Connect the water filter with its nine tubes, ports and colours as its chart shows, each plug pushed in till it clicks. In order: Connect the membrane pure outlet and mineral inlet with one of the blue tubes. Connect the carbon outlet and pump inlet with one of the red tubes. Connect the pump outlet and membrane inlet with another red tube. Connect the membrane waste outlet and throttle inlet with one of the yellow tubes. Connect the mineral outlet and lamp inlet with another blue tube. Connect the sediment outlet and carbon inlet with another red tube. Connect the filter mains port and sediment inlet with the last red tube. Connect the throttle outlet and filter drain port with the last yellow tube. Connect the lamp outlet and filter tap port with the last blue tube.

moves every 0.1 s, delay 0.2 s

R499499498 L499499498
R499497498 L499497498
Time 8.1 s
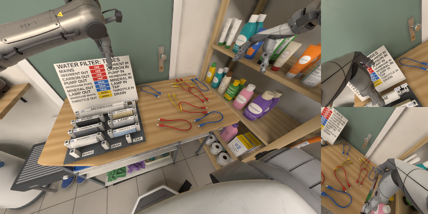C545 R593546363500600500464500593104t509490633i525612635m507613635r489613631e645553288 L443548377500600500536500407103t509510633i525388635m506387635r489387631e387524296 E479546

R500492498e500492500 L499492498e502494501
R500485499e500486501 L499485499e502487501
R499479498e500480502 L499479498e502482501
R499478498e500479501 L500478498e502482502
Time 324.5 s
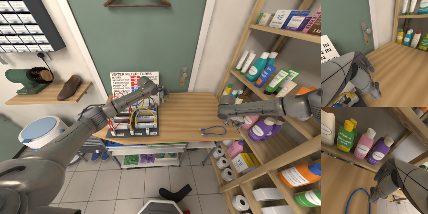C543 R623650366499600501597501476011t516531622i518570624m506547579r489544571e626547305 L513627410542589481462498408020t516475622i517424624m507453580r490456572e424589328 E503543

R498499499
R497499500
hold
hold
hold
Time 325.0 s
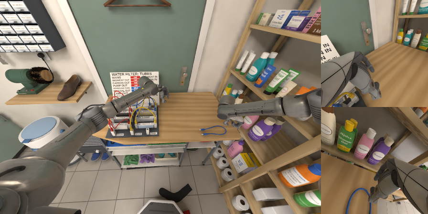C543 R623650366499600501597501476011t516531622i518570624m506547579r489544571e626547305 L513627410542589481462498408020t516475622i517424624m507453580r490456572e424589328 E503543

R498500500500496499500
R498503501500491499500
R498506502500484500500
R498508504500479500500
R498510504500476499500
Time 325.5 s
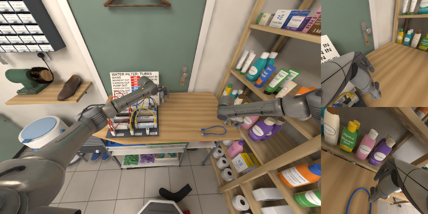C543 R623651367500600500598500482011t516531622i518570624m506547579r489544571e626547305 L513627410542589481462498408020t516475622i517424624m507453580r490456572e424589328 E503543

R498511504500476499500
R498515504501478500500e501507499
R498518503501482500500e500509499
R499519502501489500500
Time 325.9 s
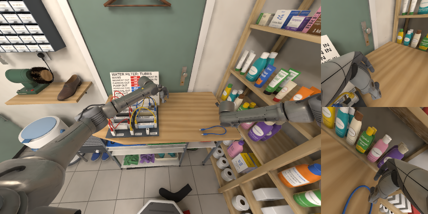C543 R622656369501600499599500515011t516531622i518570624m506547579r489544571e628549303 L513627410542589481462498408020t516475622i517424624m507453580r490456572e424589328 E503543

R500518500
R500513499
R500507499
R499503499
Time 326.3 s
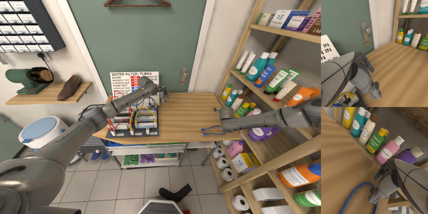C543 R622664370501600500595500531011t516531622i518570624m506547579r489544571e628554302 L513628411542589481462498408020t516475622i517424624m507453580r490456572e424589328 E503543

hold
R498499499500499500500
R499499499i500499500
hold
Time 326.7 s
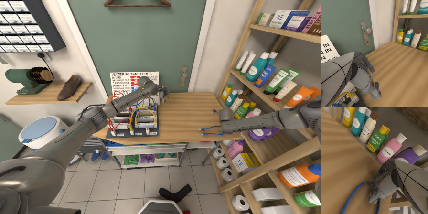C543 R622666370501600500595499531011t516531622i518571624m506547580r489544571e628555303 L513627411542589481462498408020t516475622i517424624m507453580r490456572e424589328 E503543

Rt500502500i500498500
Rt501505500i501495500
Rt501505500
Rt501505500i500495500
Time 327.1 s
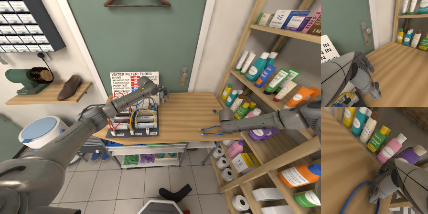C543 R622666370501600500595499532010t517532622i518570624m506547580r489544571e628555303 L513628411542589481462498408020t516475622i517424624m507453580r490456572e424589328 E503543

Rt501505500i500495500
Rt501505500i500495500
Rt501505500i501495500
Rt501505500i501495500
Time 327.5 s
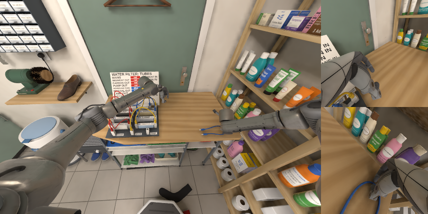C543 R622666370501600500595499532000t518539623i519564624m506547579r489544571e628555303 L513628411542589481462498408020t516475622i517424624m507453580r490456572e424589328 E503543

Rt501505500i501495500
Rt501505500i500495500
R499500499t501506499i500495499
Rt501502499i500498499
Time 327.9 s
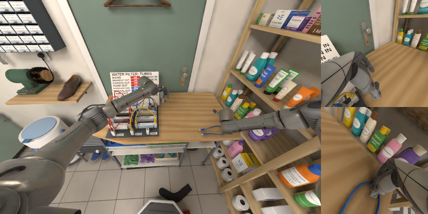C543 R622666370501600500595499532000t518543623i520560624m506547580r489544571e628555303 L513628411542589481462498408020t516475622i517424624m507453580r490456572e424589328 E503543

Rt501513494i502488493m500500499r500500499
Rt503523488i504479487m500500497r500500497
Rt504530483i506473481m500500496
Rt504530483r500500497
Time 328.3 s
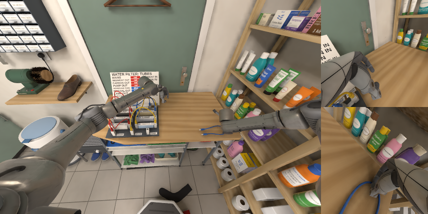C543 R623666370501600500595499532000t518544623i519559624m507547579r489544570e628555303 L513628411542589481462498408020t516475622i517424624m507453580r490456572e424589328 E503543

Rt504529483i506473481m500500497r500500497
R499500499t504529483m500500497r500500497
Rt504529483m500500497r500500497
R499498499t504529483m500500497r500501497
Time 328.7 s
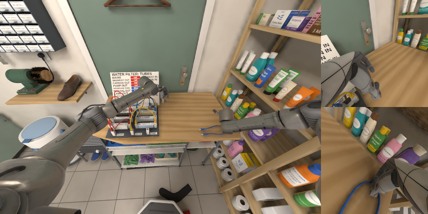C543 R623666370501600500595499532000t519545623i519559624m507547575r489544566e628555303 L513628411542589481462498408020t516475622i517424624m507453580r490456572e424589328 E503543

R499492499t504529483m500500497r500501497
R497483500500499500500t504529482m500500497r500501497
R489467502501495502500t504529482m500501497
R482453505501491503500t504529482r500501499e507470494
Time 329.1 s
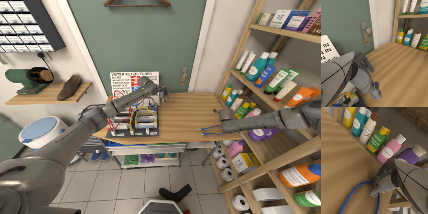C543 R622664370500600500595500532000t519545624i519559624m507547571r489545562e628555302 L513628410541589481462498408020t516475622i517424624m507453580r490456572e424589328 E503543

R475445508501487504500t504529482r499502499e506464493
R470443510501484505500t504529482e505464492
R468443511502483506500t504529482e505469491
R468442512502483506500t504529482e504470491
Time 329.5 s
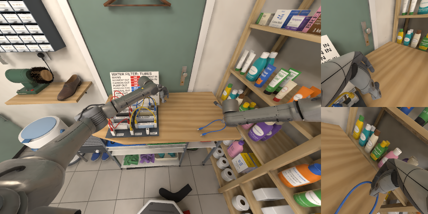C543 R614644373496600502589503546000t519545623i519559624m507548568r489546560e631542299 L513627411542589481462498408020t516475622i517424624m507453580r490456572e424588328 E503543

R467445512503483506500t504529482e501474493
R465446512503482506500t504529482e499475494
R461448514504482506500t504529482e496478498
R459452515504483506500t504529482e493481502
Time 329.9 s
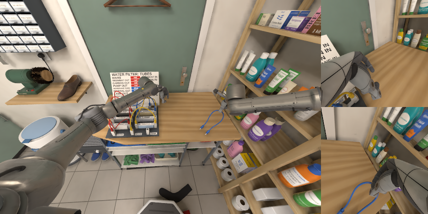C543 R600622379487599503574507567000t519545623i519559624m507548568r488547560e634530294 L513628411541589481462498408020t516475622i517424624m507453580r490456572e424589328 E503543

R455456516504483506500t504529482e490485507
R451460517505482505500t504529482e488488510
R449464518506482505500t504529482e485490514
R447468519506483505500t504529482
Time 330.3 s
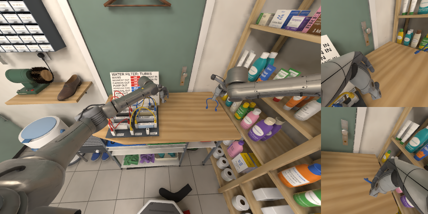C543 R582602386478597505554508584000t519545623i519559624m507548568r488547560e632521294 L513627411542589481462498408020t516475622i517424624m507453580r490456572e424589328 E503543

R446473519506484505500t504529482
R449478518506486505500t504529482
R460484514505489504500t504529482e483501517
R473489509504493503500t504529482e487500512
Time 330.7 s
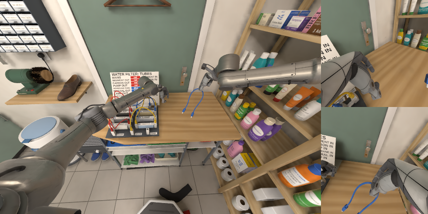C543 R560590394470595506531504595000t519545623i519559625m507548568r488547560e625517300 L513627411542589481462498408020t516475622i517424624m507453580r490456572e424589328 E503543

R487494503502496502500t504529482
R496497500t504529482
Rt504529482
Rt504529482
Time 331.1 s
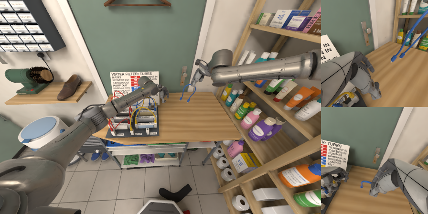C543 R550586398467594507522501598000t519545623i519559625m507548568r488547560e621517304 L513627410542589481462498408020t516475622i517424624m507453580r490456572e424589328 E503543

Rt504529482
R499499499t504529482
Rt504529482
Rt504529482
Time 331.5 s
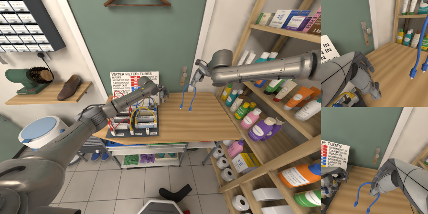C543 R550586398466594507522501598000t519545623i519559625m507548568r488547560e621517304 L513627410542589481462498408020t516475622i517424624m507453580r490456572e424589328 E503543

Rt504529482
Rt504529482
Rt504529482
Rt504529482
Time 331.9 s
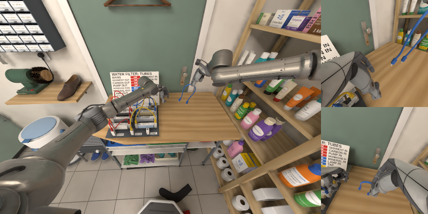C543 R550586398466594507522501598000t519545623i519559625m507548568r488547560e621517304 L513627410542589481462498408020t516475622i517424624m507453580r490456572e424589328 E503543

Rt504529482
Rt504529482
Rt504529482
Rt504529482
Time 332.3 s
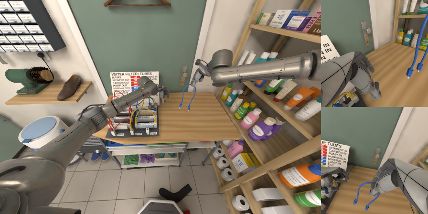C543 R550586398466594507522501598000t519545623i519559625m507548568r488547560e621517304 L513627410542589481462498408020t516475622i517424624m507453580r490456572e424589328 E503543

Rt504529482
Rt504529482
Rt504529482
Rt504529482
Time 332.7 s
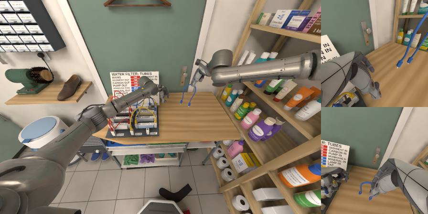C543 R550586398466594507522501598000t519545623i519559625m507548568r488547560e621517304 L513627410542589481462498408020t516475622i517424624m507453580r490456572e424589328 E503543

Rt504529482
Rt504529482
Rt504529482
Rt504529482
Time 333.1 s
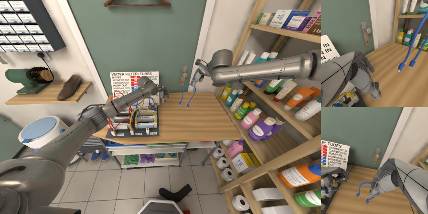C543 R550586398466594507522501598000t519545623i519559625m507548568r488547560e621517304 L513627410542589481462498408020t516475622i517424624m507453580r490456572e424589328 E503543

Rt504529482
Rt504529482
Rt504529482
Rt504529482
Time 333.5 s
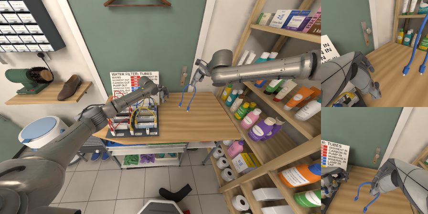C543 R550586398466594507522501598000t519545623i519559625m507548568r488547560e621517304 L513627410542589481462498408020t516475622i517424624m507453580r490456572e424589328 E503543

Rt504529482
Rt504529482
Rt504529482
Rt504529482
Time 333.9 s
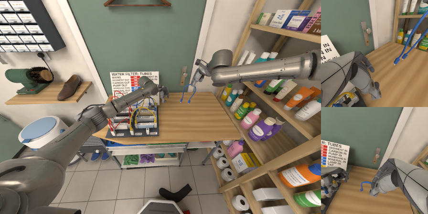C543 R550586398466594507522501598000t519545623i519559625m507548568r488547560e621517304 L513627410542589481462498408020t516475622i517424624m507453580r490456572e424589328 E503543

Rt504529482
Rt504529482
Rt504529482
Rt504529482
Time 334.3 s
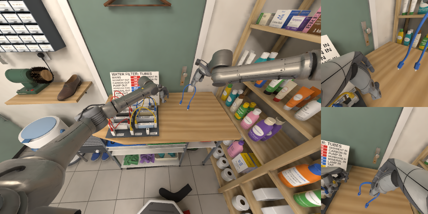C543 R550586398466594507522501598000t519545623i519559625m507548568r488547560e621517304 L513627410542589481462498408020t516475622i517424624m507453580r490456572e424589328 E503543

Rt504529482
Rt504529482
Rt504529482
Rt504529482
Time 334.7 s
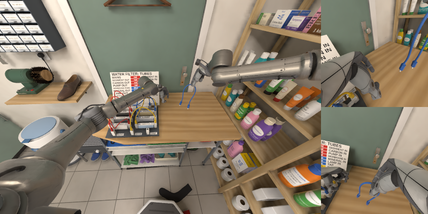C543 R550586398466594507522501598000t519545623i519559625m507548568r488547560e621517304 L513627410542589481462498408020t516475622i517424624m507453580r490456572e424589328 E503543

Rt504529482
Rt504529482
Rt504529482
Rt504529482
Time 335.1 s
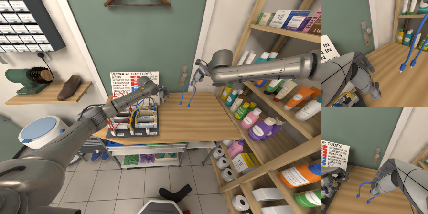C543 R550586398466594507522501598000t519545623i519559625m507548568r488547560e621517304 L513627410542589481462498408020t516475622i517424624m507453580r490456572e424589328 E503543

Rt504529482 L500499498
Rt504529482 L506498495502497502500
Rt504529482 L514498490503493505500
Rt504529482 L526497484504489508500
Rt504529482 L536496480506486509500
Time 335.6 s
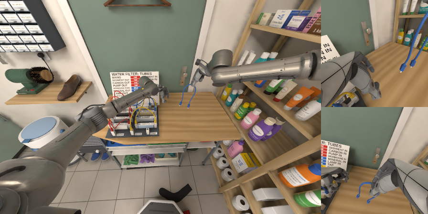C543 R550586398466594507522501598000t519545623i519559625m507548568r488547560e621517304 L514627410541590483463499407020t516475622i517424624m507453580r490456572e425589328 E503543

Rt504529482 L539497482506487508500
Rt504529482 L536499486504491505500
Rt504529482 L530501490502495503500
Rt504529482 L523503494501498501500
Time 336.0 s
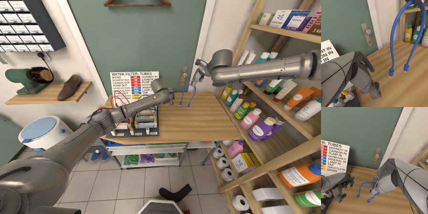C543 R550586398466594507522501598000t519545623i519559625m507548568r488547560e621517304 L526626404532594496480502402020t516475622i517424624m507453580r490456572e434593327 E503543

Rt504529482 L515502496
Rt504529482 L509500497
Rt504529482 L505499497
Rt504529482
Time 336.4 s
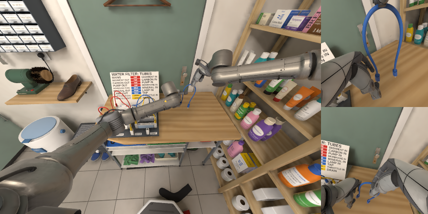C543 R550586398466594507522501598000t519545623i519559625m507548568r488547560e620517304 L537628402530595499484503401020t516475622i517424624m507453580r490456572e444594327 E503543

Rt504529482
Rt504529482
Rt504529482
Rt504529482
Rt504529482 L498498499t500497500i500504500
Rt504529482 Lt501495500i501505500
